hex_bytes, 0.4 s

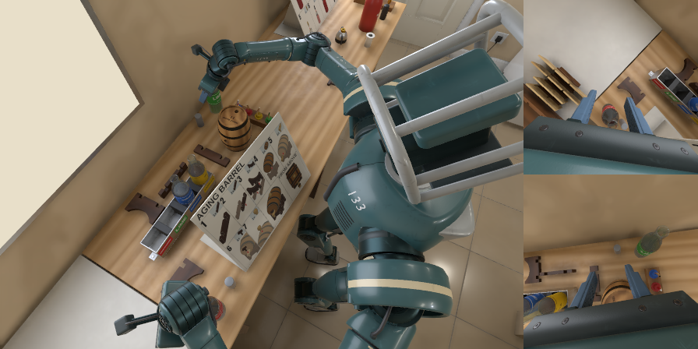R -205 726 709, -43 88 18, 39 0 92, 50. L -225 691 29, -42 90 -3, -4 1 100, 50. Base. Camera 1766, -2 88 48, 100 3 0

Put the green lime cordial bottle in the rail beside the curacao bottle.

979C3A8E26F98049E88C38008008008008008008A9800800800
